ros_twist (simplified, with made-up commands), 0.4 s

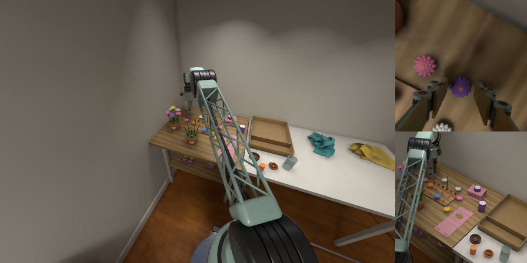R 1076 -289 42, 0 0 -100, 88 -48 0, 56. Base. Head -28 40. Camera 55 170 740, 68 -36 -64, -47 -88 0

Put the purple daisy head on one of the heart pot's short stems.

twist: {linear: {x: -0.003, y: 0.000, z: -0.012}, angular: {x: 0.00, y: 0.00, z: 0.00}}
gripper: {position: 0.056}
cmd_vel: {linear: {x: 0.000, y: 0.000}, angular: {z: 0.000}}
head: {pan: 0.00, tilt: 0.00}
